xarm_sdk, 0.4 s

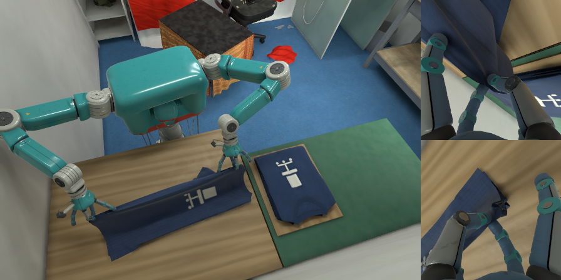R 449 -443 154, 50 -4 -87, -86 5 -50, 0, tips 0 -8 121, 75 0 122, 0 4 119, -84 0 118. L 487 176 154, 50 -3 -86, -86 7 -51, 1, tips 0 2 122, 75 0 122, 0 -12 124, -75 0 122. Base. Camera 837 -105 1132, -46 21 -86, 41 91 0
right.set_servo_cartesian([449.3, -443.2, 154.2, -150.0, -0.5, -93.6])
right.set_gripper_position(0)
right.move_thumb(0.0, -8.0, 120.7)
right.move_index(75.5, 0.0, 121.7)
right.move_middle(0.0, 4.2, 118.7)
right.move_ring(-83.5, 0.0, 118.4)
left.set_servo_cartesian([487.1, 175.6, 154.5, -149.7, 0.3, -94.2])
left.set_gripper_position(8)
left.move_thumb(0.0, 2.5, 122.4)
left.move_index(75.3, 0.0, 121.7)
left.move_middle(0.0, -12.1, 123.6)
left.move_ring(-75.5, 0.0, 121.9)
base.move(0.0, 0.0, 0.0)

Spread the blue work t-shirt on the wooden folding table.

right.set_servo_cartesian([426.0, -441.0, 132.4, -150.0, -0.5, -93.6])
right.move_thumb(0.0, 17.8, 98.8)
right.move_index(75.8, 0.0, 122.0)
right.move_middle(0.0, -27.5, 87.4)
right.move_ring(-83.6, 0.0, 118.4)
left.set_servo_cartesian([463.2, 176.4, 132.1, -150.4, 0.0, -94.2])
left.set_gripper_position(0)
left.move_thumb(0.0, -26.5, 95.4)
left.move_index(75.1, 0.0, 121.8)
left.move_middle(0.0, 30.1, 81.3)
left.move_ring(-75.6, 0.0, 121.7)
